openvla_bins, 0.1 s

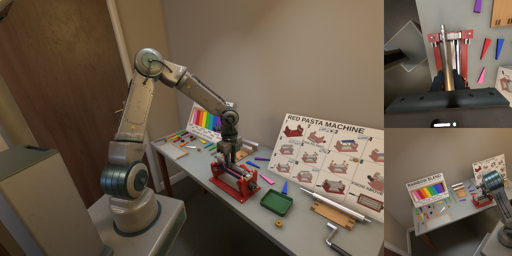R 173 158 781, 12 92 38, 80 -31 51, 24. Base. Camera 1371, -13 -92 -38

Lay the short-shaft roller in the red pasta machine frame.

128 130 129 128 128 128 1 128 128 128
